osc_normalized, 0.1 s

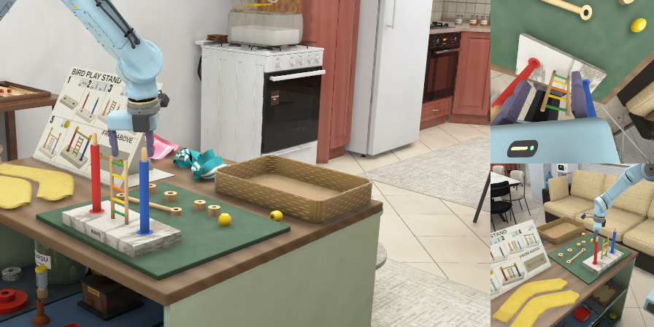R 609 26 939, 15 5 -99, 59 -81 5, 67. Camera -306 -1060 1311, 72 64 -27, 67 -74 3

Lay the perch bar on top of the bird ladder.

[0.057, 0.048, -0.064, -0.015, 0.023, 0.168, -0.85]
